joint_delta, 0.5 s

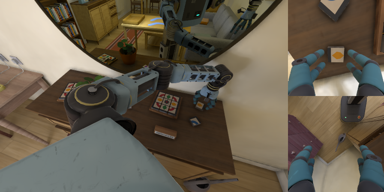R joints -11 112 19 128 -69 81 132, 364 -304 230, 0 0 -100, 0 100 0, 112, tips 19 -66 131, 19 66 131, -19 66 131, -19 -66 131. L joints 73 24 -81 49 -103 82 138, 608 219 39, 0 0 -100, -39 92 0, 56, tips 19 36 131, 19 -36 131, -19 -36 131, -19 36 131. Torso joints 803. Base. Head 58 50. Camera 95 64 589, 34 54 -77, 85 -53 0

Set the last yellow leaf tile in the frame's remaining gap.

R499501500500500500500500t500500500i500500500m500500500r500500500 L484487496474496477489474t500493500i500509500m500508500r500491500 B500500500 E499500
